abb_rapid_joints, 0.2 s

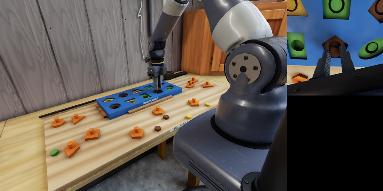R joints 7 45 90 0 46 -27, 511 -54 75, -1 0 -100, 33 -94 0, 21. Torso joints 474. Base. Camera -75 392 372, 78 -47 -42, -54 -84 -6
MoveAbsJ [6.9,45.3,89.5,0.2,45.5,-26.5], vmax, fine, tool0;
g_MoveTo 21.4;
Set_torso [473.8];
Set_base [0.0,0.0,0.0];

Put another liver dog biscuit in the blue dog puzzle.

MoveAbsJ [6.9,45.2,89.5,0.1,45.3,-26.5], vmax, fine, tool0;
g_MoveTo 19.2;
Set_base [0.2,-0.1,0.0];
